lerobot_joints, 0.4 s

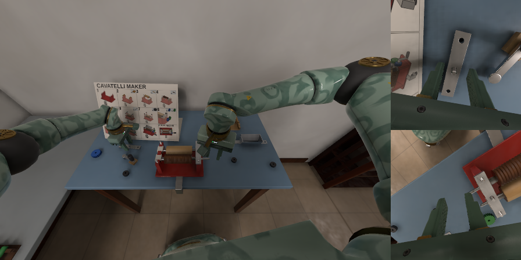R joints 102 36 -107 122 -119 91 -91, 381 -128 170, -2 0 -100, 50 86 -1, 29. L joints 86 22 -114 47 -98 73 -104, 604 255 25, 0 -1 -100, -96 29 0, 37. Torso joints 333. Base. Camera 146 -16 588, 66 -13 -74, -19 -98 0
{"right_j1.pos": 102.5, "right_j2.pos": 36.4, "right_j3.pos": -106.9, "right_j4.pos": 122.0, "right_j5.pos": -119.4, "right_j6.pos": 90.6, "right_j7.pos": -91.4, "right_grip.pos": 26, "left_j1.pos": 85.8, "left_j2.pos": 22.0, "left_j3.pos": -114.2, "left_j4.pos": 46.5, "left_j5.pos": -97.5, "left_j6.pos": 73.0, "left_j7.pos": -103.8, "left_grip.pos": 33, "t1.pos": 333.3, "forward.pos": 0.0, "left.pos": 0.0, "turn_left.pos": 0.0}

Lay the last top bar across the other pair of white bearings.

{"right_j1.pos": 102.5, "right_j2.pos": 36.3, "right_j3.pos": -106.9, "right_j4.pos": 122.0, "right_j5.pos": -119.4, "right_j6.pos": 90.6, "right_j7.pos": -91.4, "right_grip.pos": 26, "left_j1.pos": 83.9, "left_j2.pos": 20.5, "left_j3.pos": -113.8, "left_j4.pos": 43.1, "left_j5.pos": -97.0, "left_j6.pos": 72.3, "left_j7.pos": -105.3, "left_grip.pos": 0, "t1.pos": 333.4, "forward.pos": 0.1, "left.pos": 0.0, "turn_left.pos": 0.0}
